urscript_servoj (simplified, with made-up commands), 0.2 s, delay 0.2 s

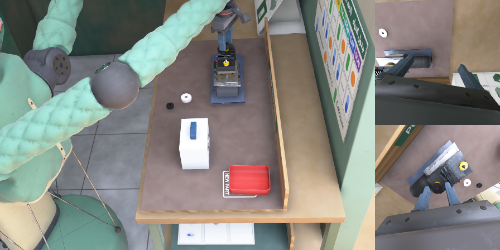R joints 119 -20 -99 59 -57 88 88, 664 459 192, 0 0 -100, -21 -98 0, 37. L joints 16 114 -1 111 117 -96 19, 533 619 238, 0 0 -100, 0 100 0, 110. Torso joints 474. Camera 1005 -724 1125, -27 62 -73, 95 31 -9
right: servoj([2.0804, -0.3410, -1.7328, 1.0384, -0.9919, 1.5391, 1.5401])
right: rq_move(169)
left: servoj([0.2795, 1.9811, -0.0103, 1.9334, 2.0374, -1.6813, 0.3297])
left: rq_move(0)
set_torso([0.474])

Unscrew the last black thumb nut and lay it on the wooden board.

right: servoj([2.0974, -0.3448, -1.7602, 1.0371, -0.9574, 1.5236, 2.3658])
left: servoj([0.2788, 1.9804, -0.0110, 1.9341, 2.0363, -1.6801, 0.3302])
set_torso([0.475])
